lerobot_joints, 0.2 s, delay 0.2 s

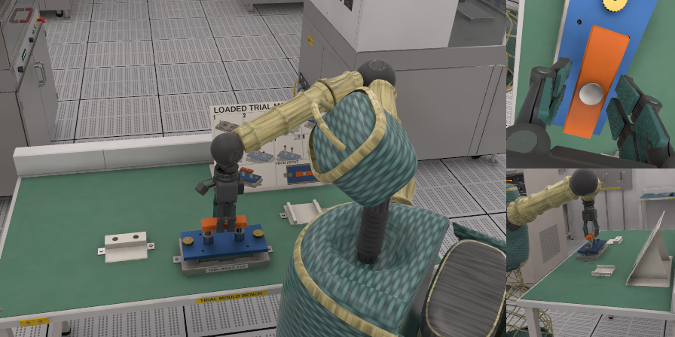R joints 131 62 51 134 -78 -75 23, 528 -254 135, 2 3 -100, 67 -75 -1, 54. Torso joints 614. Base. Camera -134 755 1122, 41 -72 -56, -86 -51 3
{"j1.pos": 130.7, "j2.pos": 62.3, "j3.pos": 51.3, "j4.pos": 134.2, "j5.pos": -78.4, "j6.pos": -74.6, "j7.pos": 22.6, "grip.pos": 48, "t1.pos": 614.1, "forward.pos": 0.0, "left.pos": 0.0, "turn_left.pos": 0.0}

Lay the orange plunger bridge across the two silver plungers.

{"j1.pos": 132.0, "j2.pos": 62.7, "j3.pos": 53.5, "j4.pos": 133.7, "j5.pos": -75.8, "j6.pos": -77.0, "j7.pos": 21.9, "grip.pos": 48, "t1.pos": 614.6, "forward.pos": 0.0, "left.pos": 0.0, "turn_left.pos": 0.0}
